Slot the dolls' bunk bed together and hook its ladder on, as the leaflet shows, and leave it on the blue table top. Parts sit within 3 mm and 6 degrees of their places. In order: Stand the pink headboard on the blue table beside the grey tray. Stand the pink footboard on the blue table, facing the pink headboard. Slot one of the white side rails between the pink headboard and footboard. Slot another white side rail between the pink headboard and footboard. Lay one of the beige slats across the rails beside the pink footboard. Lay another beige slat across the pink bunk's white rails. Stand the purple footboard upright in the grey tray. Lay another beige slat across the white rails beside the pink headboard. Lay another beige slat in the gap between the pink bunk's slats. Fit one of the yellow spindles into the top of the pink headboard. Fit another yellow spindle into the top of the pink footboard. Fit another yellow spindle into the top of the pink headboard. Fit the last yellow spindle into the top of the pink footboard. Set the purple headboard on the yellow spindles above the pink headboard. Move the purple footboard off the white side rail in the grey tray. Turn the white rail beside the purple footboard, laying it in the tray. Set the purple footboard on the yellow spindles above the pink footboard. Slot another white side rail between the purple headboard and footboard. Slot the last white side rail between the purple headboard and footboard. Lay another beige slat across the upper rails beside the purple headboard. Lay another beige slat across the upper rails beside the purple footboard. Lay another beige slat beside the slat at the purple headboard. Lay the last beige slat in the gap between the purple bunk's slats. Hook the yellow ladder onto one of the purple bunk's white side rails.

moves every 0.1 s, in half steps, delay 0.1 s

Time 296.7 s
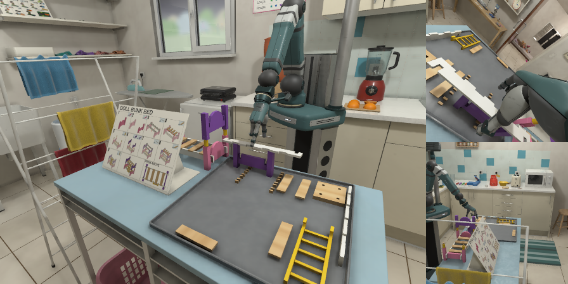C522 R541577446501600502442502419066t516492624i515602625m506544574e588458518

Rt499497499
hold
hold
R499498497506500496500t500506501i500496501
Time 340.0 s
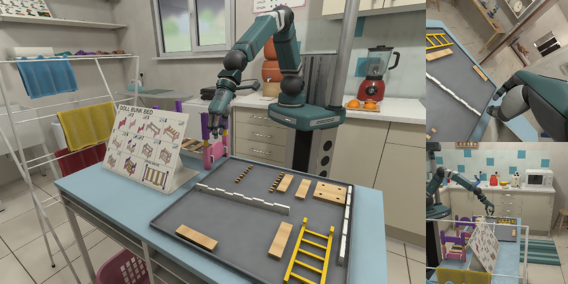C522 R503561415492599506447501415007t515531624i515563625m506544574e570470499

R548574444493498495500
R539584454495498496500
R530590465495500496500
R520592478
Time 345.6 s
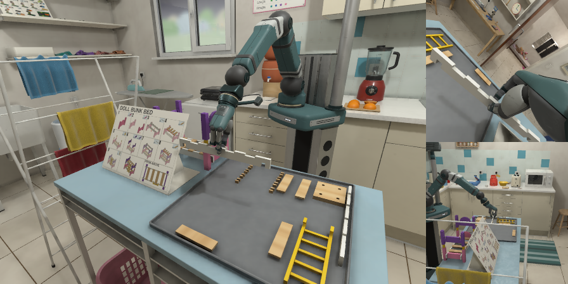C522 R500565410491600503446497416000t516537624i516555626m506544566e567474496

R452426558505502509500
R454432567505502509500
R454438576505502509500
R457444582505504509500
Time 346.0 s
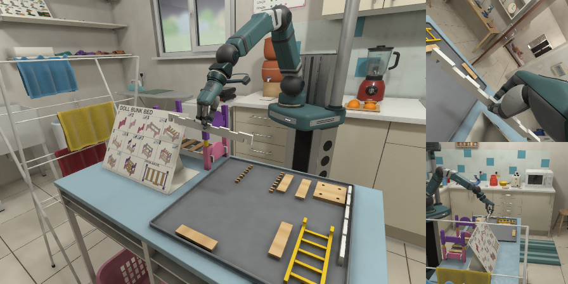C522 R490549424484599506445496417000t516537624i516555626m506544566e570468506

R459450585505504509500
R462456590507502509500
R462460595509502510500
R463466597507504509500
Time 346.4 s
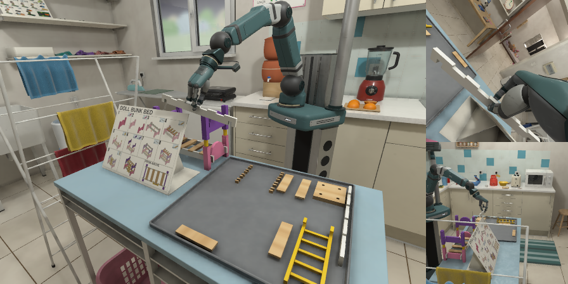C522 R482540441478597510444496418000t516537624i516555626m506544566e573464513

R465470598507506509500
R467472599509506508500
R468472600509506508500
R468474595509506508500
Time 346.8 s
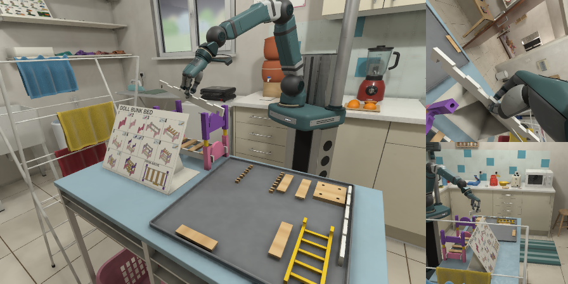C522 R475533462472594517441496420000t516537624i516555626m506544566e577460521

R472478586508506508500
R478482567507504505500
R484488548505504504500
R491494527
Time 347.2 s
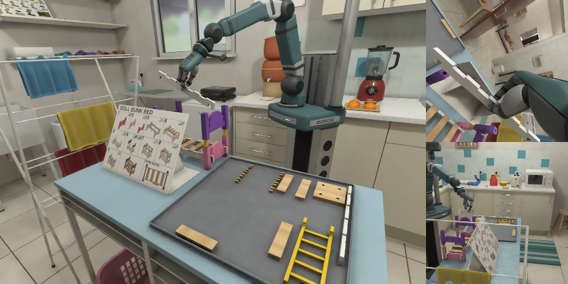C522 R470529478468592522438497422000t516537624i516555626m506544566e580459527

R495498511
hold
hold
R500502500502496505500
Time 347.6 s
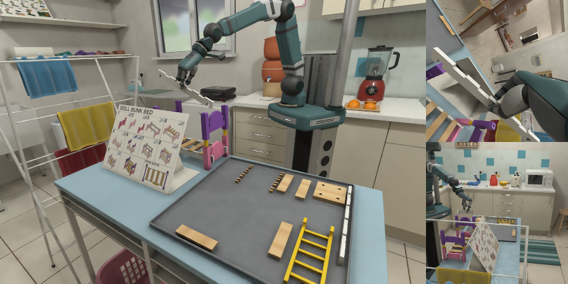C522 R469528480467592523437497422000t516537624i516555626m506544566e580458527

R503508497505492509500
R505522498505492509500
R503536497503494508500
R501548498
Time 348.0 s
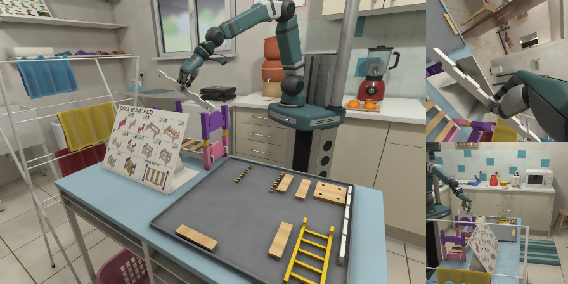C522 R470532480461589524441496419000t516537624i516555626m506544566e581458528

R500552500
R500546500
R500538500
R501532498
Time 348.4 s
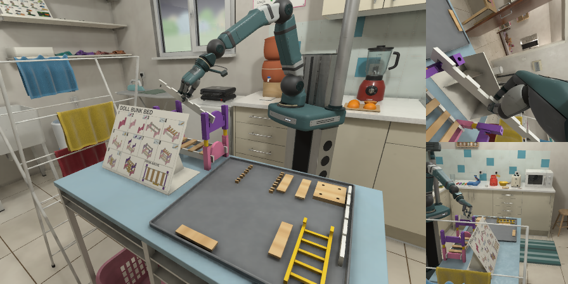C522 R469542480460589524442496419000t516537624i516555626m506544566e578459526

R500532500
R499534502499500502500
R497530503
R493528506501500503500
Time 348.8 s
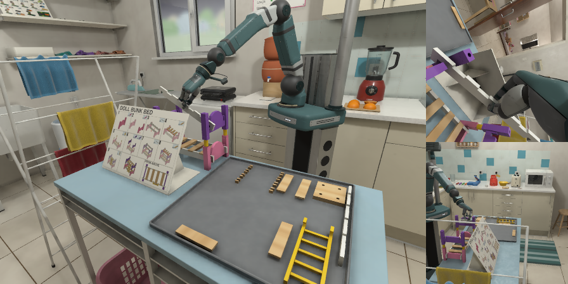C522 R469550480459588523442495419000t516537624i516555626m506544566e575460525

R490530509501500503500
R490528509
R491528507498500504500
R491528505498500504500
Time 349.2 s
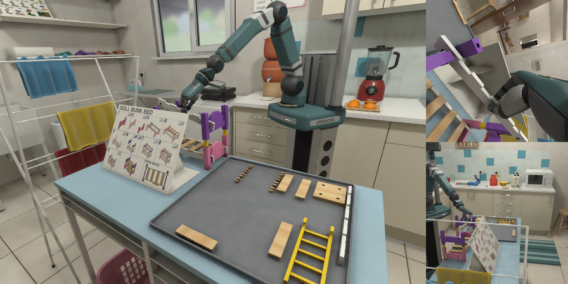C522 R467556482458587524442494419000t516537624i516555626m506544566e572462524

R493524506499500502500
R496508505
R499492502500500500500
hold
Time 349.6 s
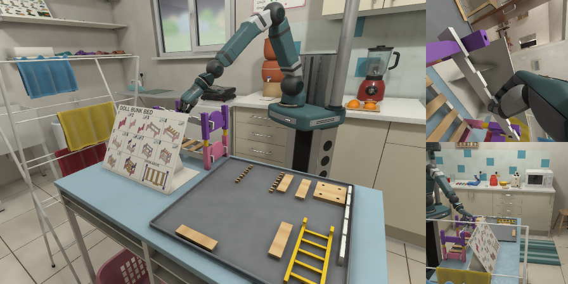C522 R466559482457587524442493419000t516537624i516555626m506544566e569463523

R500496500
hold
hold
R496498505
R493496506501500503500
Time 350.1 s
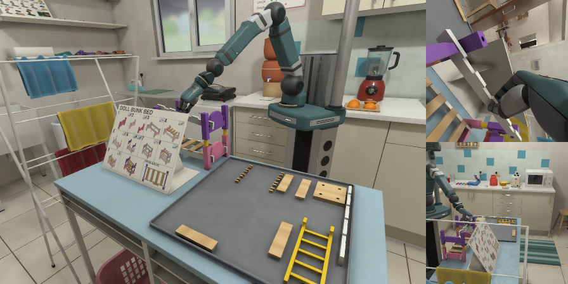C522 R466558482457587524442493419000t516537624i516555626m506544566e570463523

R496502505
R499508502
R499512502
R497516501
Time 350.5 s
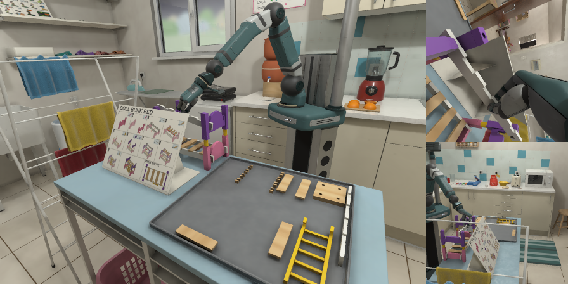C522 R465559483456586524442493419000t516537624i516555626m506544566e569463523

R497518501
R499520502
R498518504500502500500
R498514504
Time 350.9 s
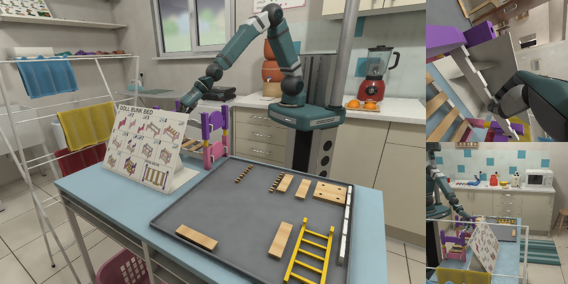C522 R465563483456586525442493419000t516537624i516555626m506544566e567464522

R499512502499500502500
R500510500
R500510500
R499512502
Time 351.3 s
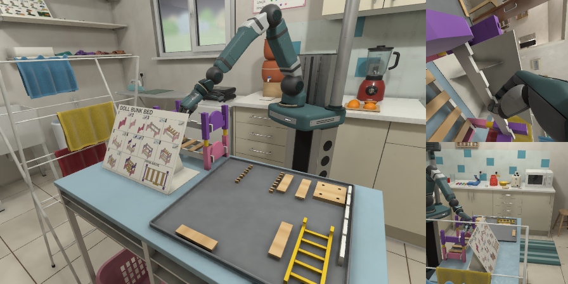C522 R464566483455586524441492419000t516537624i516555626m506544566e565465522

R499510502
hold
R500502500
hold
Rt501507498i501492497
Rt500502499i500497499
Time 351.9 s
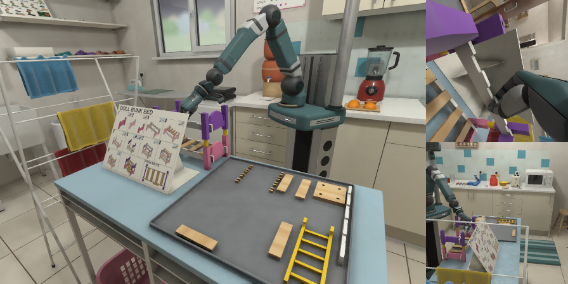C522 R464567484455586524441492419000t515536624i516555626m506544566e564465522

Rt500499500i500501500
Rt500497500i499503500
Rt500495500i499505500
Rt500490500i499512499m500499503
Rt500493500i499510499m500498504
Rt500497500i499506500m500498504
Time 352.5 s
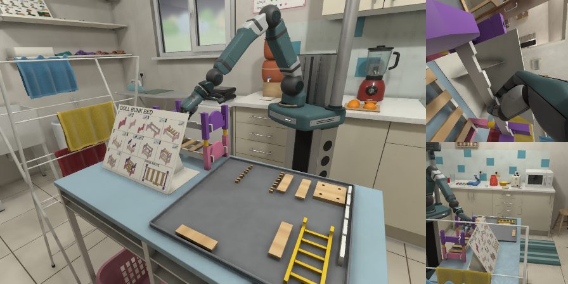C522 R464567484455586524441492419006t515531624i515560625m506544567e564465522

Rm500500502
Rm500500502
Ri500499500m500500502
Rm500500502
Rm500501502
R500496500t500503501i500496500m500502503
R500476500t501509498i502490497m500502501
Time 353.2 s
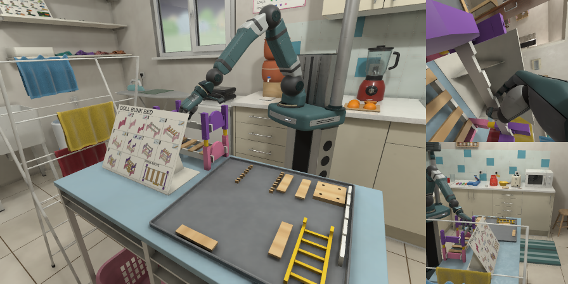C522 R464567484455586524441492419012t515528624i515567626m506542572e564465522

R500452500t500503500i500497500m500501501
R502430501t501510497i502490497m500500499
R503420497t499497501i499504501m500500501
R518426484500496500500t501507498i501493498m500500499
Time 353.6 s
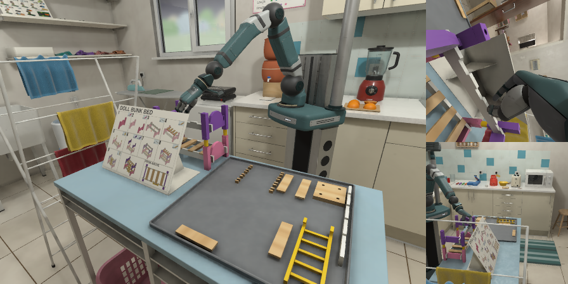C522 R464558484455586524441492419003t516534623i516560624m506543573e569463524

R535438469502490501500t500495502i499505502m500500501
R557462453504482502500
R572482439506478502500
R575498432506476502500
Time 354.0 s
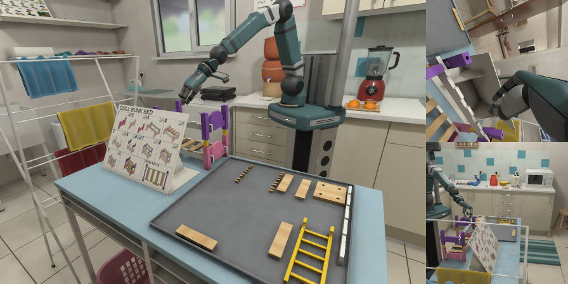C522 R472545477453585522448493415004t516533624i516561625m506543574e579459526

R578508429506474502500
R581512428504474502500
R580512430504474502500
R581516428503472503500
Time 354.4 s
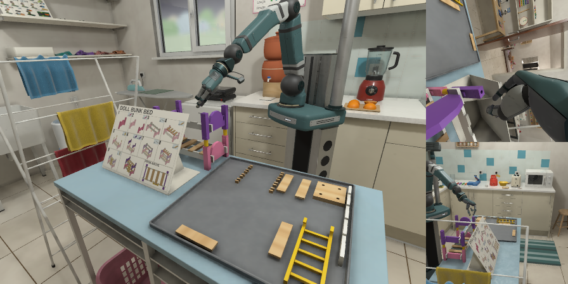C522 R490545461446583515467496406006t516531625i516562626m506543574e587457526

R581518428503472503500
R581520428503472503500
R581524428503472503500
R580526430503472503500
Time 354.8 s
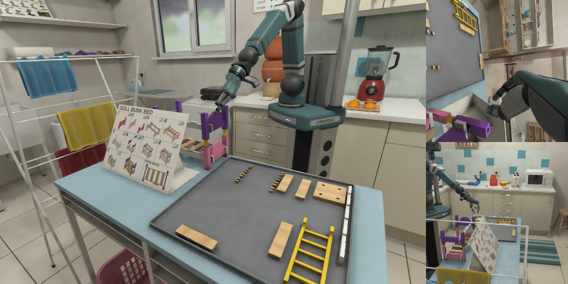C522 R504548448442581507485498401006t516531625i516562626m506543574e589457525

R580528430503472503500
R582530430503472503500
R582534430503472503500
R579536432503474503500
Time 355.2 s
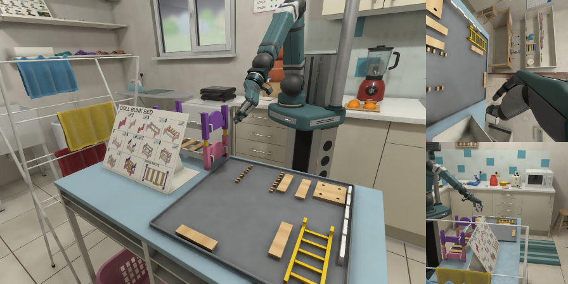C522 R521554433439579497506501400006t516531625i516562626m506543574e590458521

R578538433503474503500
R578540433500474504500
R578542433500476504500
R578544435500476504500
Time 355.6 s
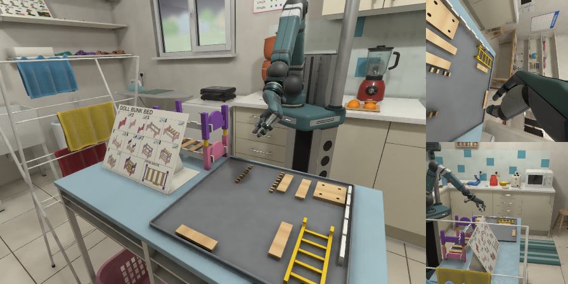C522 R537562419438577487525503403006t516531625i516562626m506543574e589460512

R578546435500476504500
R575548436500476504500
R574550438500478504500
R574550438500478504500
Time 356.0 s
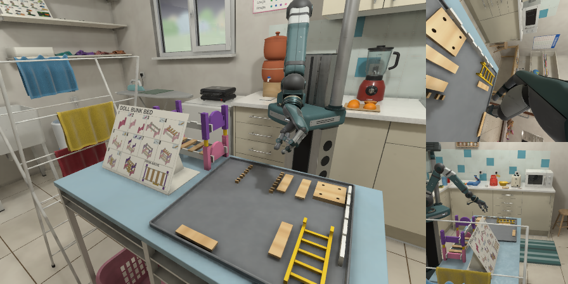C522 R552571405438575477541506409006t516531625i516562626m506543574e589465500

R574552438500478504500
R573554440500480504500
R573554440500480504500
R573554442500480504500
